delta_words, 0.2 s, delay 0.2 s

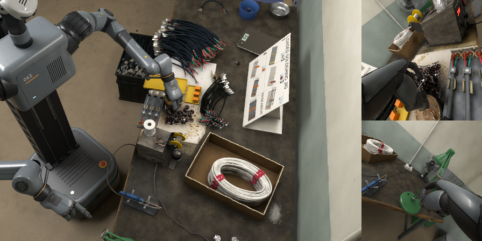R -329 1367 464, 23 96 -13, 85 -26 -46, 0, tips 35 77 94, 30 110 120, 6 40 64, -13 37 60. L 26 1524 1074, 4 100 2, -55 0 83, 16, tips 17 -23 108, 26 -69 109, 6 -43 75, -13 -40 67. Base. Camera 2322, 4 84 54, 100 -4 0

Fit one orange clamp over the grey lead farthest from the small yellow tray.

R right 0t500500500i500500499m500500500r500500500 L right 35 down 1 away 27 tipnear 1 ccw 17 tipleft 1 open 1t500500500i500500500m500500500r500500499
